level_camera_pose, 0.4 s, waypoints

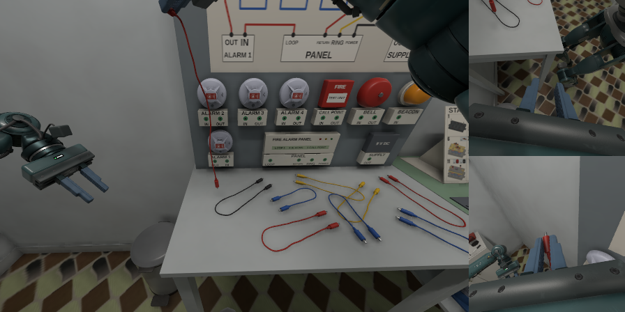R -131 -91 441, -74 35 58, 62 1 78, 12. L -345 286 296, 67 71 -22, -31 0 -95, 28. Base. Head -2 31. Camera 426, 0 52 85, 100 0 0
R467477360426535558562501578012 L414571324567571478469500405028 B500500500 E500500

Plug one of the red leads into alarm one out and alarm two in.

R467477360426535558562501578000
